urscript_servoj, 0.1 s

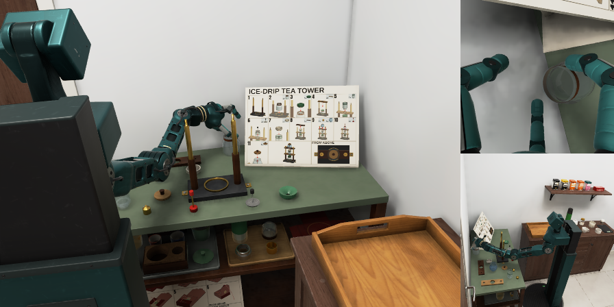R joints 19 58 48 -70 -42 -116, 739 -368 113, 40 -63 -66, -36 55 -75, 78, tips 0 -48 152, 41 24 152, -41 24 152. Torso joints 429. Base. Camera -653 -285 743, 88 -4 -47, -9 -99 -7
servoj([0.3255, 1.0192, 0.8298, -1.2136, -0.7321, -2.0205])
rq_move(120)
set_thumb([0.000, -0.048, 0.152])
set_index([0.041, 0.024, 0.152])
set_middle([-0.041, 0.024, 0.152])
set_torso([0.429])
set_base([0.000, 0.000, 0.0000])

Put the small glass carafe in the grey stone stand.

servoj([0.3259, 1.0065, 0.7795, -1.2823, -0.7109, -1.9286])
rq_move(111)
set_thumb([0.000, -0.051, 0.152])
set_index([0.044, 0.025, 0.152])
set_middle([-0.044, 0.025, 0.152])
set_base([0.000, 0.000, 0.0004])
